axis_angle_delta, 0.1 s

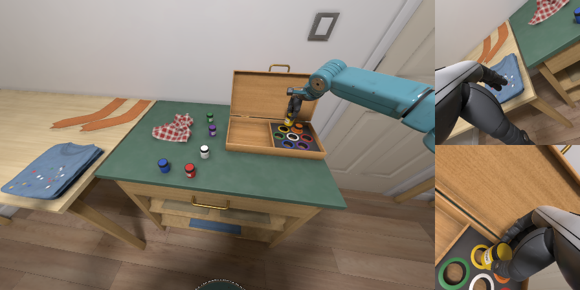R 683 -391 119, -1 0 -100, 95 -32 -1, 29, tips 15 25 124, 21 69 125, 4 69 125. L 312 474 200, 0 0 -100, -100 0 0, 96, tips 15 12 123, 21 -106 124, 4 -106 125. Base. Head -7 45. Camera 190 -10 467, 71 -9 -70, -12 -99 0

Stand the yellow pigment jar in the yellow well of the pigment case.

right position: 1.6 -0.1 -1.8; rotation: -0.01 -0.14 0.99 3.3; gripper: 1.4; thumb: 0.1 1.2 -0.3; index: 0.0 -0.9 -0.2; middle: 0.0 -0.4 -0.1
left position: 0.0 0.0 0.0
base: 0.0 0.0 0.0
head: 0.1 0.0
